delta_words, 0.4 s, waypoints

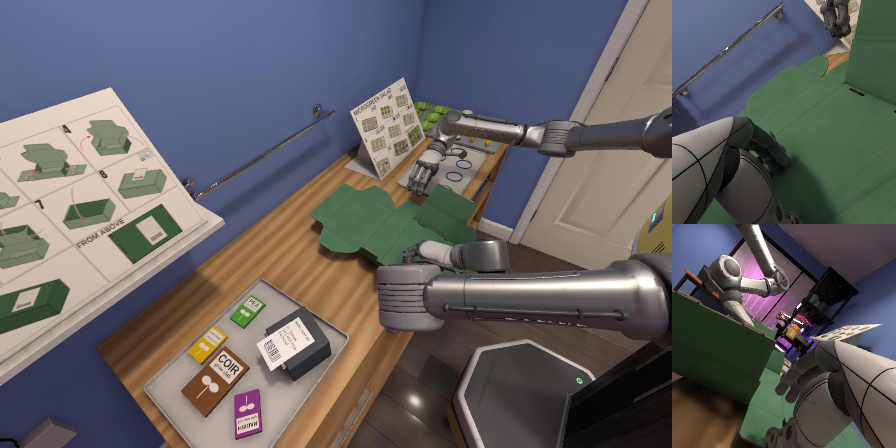R 257 669 846, -35 84 -42, -48 -55 -69, 37, tips 14 24 134, 25 78 135, 6 78 135, -12 79 132. L 219 742 572, -19 97 14, 77 24 -59, 53, tips 13 -17 134, 25 -85 135, 7 -86 136, -11 -86 131. Base. Camera 762, -4 69 72, 100 5 0

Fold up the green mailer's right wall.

R left 8 down 41 near 1 tipnear 1 tipleft 1 open 1t500500500i500499500m500500500 L down 5 tipaway 2 tipleft 3 open 3t500502500i500500500m500498501r500500500 B500500500
